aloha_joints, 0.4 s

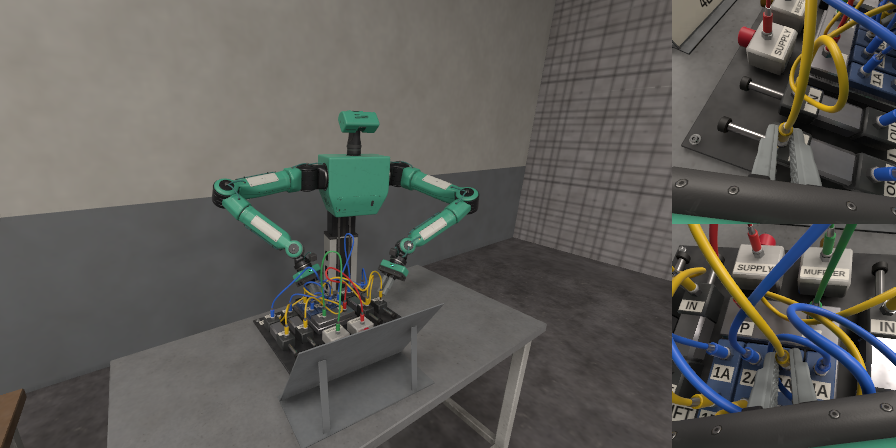R joints 81 71 -119 118 -144 26 -134, 525 -313 93, 53 34 -78, 54 -84 0, 13. L joints 80 24 -115 102 40 -27 45, 553 -62 93, 30 -61 -73, -90 -44 -1, 13. Torso joints 786. Base. Camera 1556 -603 706, -91 31 -29, 32 95 1
[1.391, 0.415, -2.003, 1.787, 0.698, -0.470, 0.788, 0.12, 1.416, 1.246, -2.081, 2.058, -2.521, 0.446, -2.339, 0.11, 0.786, 0.000, 0.000, 0.000]

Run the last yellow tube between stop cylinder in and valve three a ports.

[1.378, 0.410, -2.003, 1.773, 0.694, -0.464, 0.784, 0.00, 1.397, 1.237, -2.076, 2.043, -2.538, 0.434, -2.326, 0.00, 0.786, 0.000, 0.000, 0.000]
